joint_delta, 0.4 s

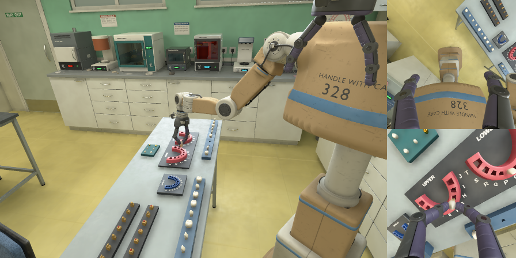R joints 14 27 73 63 25 -91 79, 163 -700 79, 12 0 -99, -99 -2 -12, 7, tips 0 -11 145, 0 13 146. L joints 164 -18 -125 75 -21 81 -54, 281 -43 575, 0 0 -100, 0 -100 0, 126, tips 0 75 146, 0 -74 147. Torso joints 697. Base. Camera 749 117 679, -56 -68 -46, -76 65 -3

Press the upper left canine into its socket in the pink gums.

R502500517479459523529493t500525485i500462475 L500500500499500501500500 B500500500
